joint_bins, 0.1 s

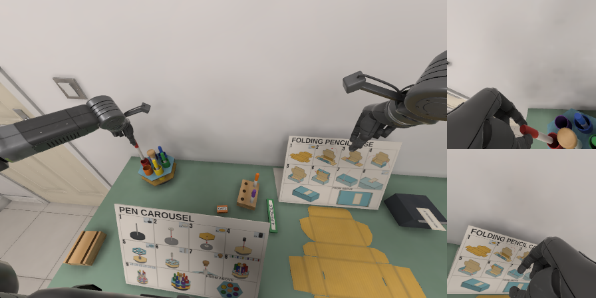R joints 99 67 -75 128 70 -102 79, 400 -300 402, 0 0 -100, 91 -42 0, 11, tips 15 28 124, 15 66 125, 6 43 74, -10 40 66, -21 39 60. L joints 88 66 -94 100 52 -74 77, 514 414 242, -1 1 -100, -81 -59 0, 3, tips 15 -33 124, 16 -58 125, 7 -45 63, -10 -43 56, -22 -42 51. Torso joints 395. Base. Head 5 46. Camera 72 7 688, 69 6 -72, 9 -100 0

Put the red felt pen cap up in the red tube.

128 128 128 128 128 128 128 29 128 128 128 128 128 128 128 128 128 128 128 128 128 128 128 126 129 128 127 128 132 128 0 128 128 128 128 128 128 128 128 128 128 128 128 128 128 128 128 128 128 128 128 128
